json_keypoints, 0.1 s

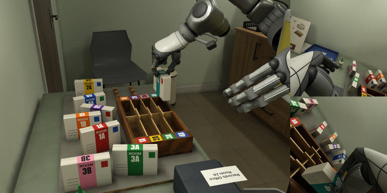R 538 -33 187, 10 -39 -91, 97 24 0, 11, tips 15 31 134, 16 68 135, 7 48 67, -11 46 60. L 392 324 290, 45 -59 -67, -73 -68 10, 104, tips 9 10 133, 25 -112 135, 6 -113 135, -11 -113 131. Base. Camera 598 803 484, 0 -91 -42, -100 0 0
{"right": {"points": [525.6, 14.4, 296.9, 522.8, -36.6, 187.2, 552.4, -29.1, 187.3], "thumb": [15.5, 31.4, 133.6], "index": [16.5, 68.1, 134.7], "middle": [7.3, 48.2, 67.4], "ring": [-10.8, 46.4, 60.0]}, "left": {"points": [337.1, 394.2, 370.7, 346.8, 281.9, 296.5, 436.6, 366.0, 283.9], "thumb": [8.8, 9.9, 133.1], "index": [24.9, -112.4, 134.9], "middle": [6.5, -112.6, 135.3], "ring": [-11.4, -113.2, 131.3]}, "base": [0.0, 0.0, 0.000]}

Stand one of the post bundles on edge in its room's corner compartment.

{"right": {"points": [527.6, 14.4, 280.1, 529.8, -35.3, 170.5, 549.2, -30.4, 170.5], "thumb": [16.2, 46.9, 129.1], "index": [18.7, 53.6, 130.1], "middle": [7.3, 48.2, 67.3], "ring": [-10.8, 46.1, 59.8]}, "left": {"points": [337.3, 394.2, 370.6, 346.9, 281.9, 296.4, 436.8, 366.0, 283.8], "index": [24.9, -112.5, 134.8], "middle": [6.5, -112.5, 135.3]}}
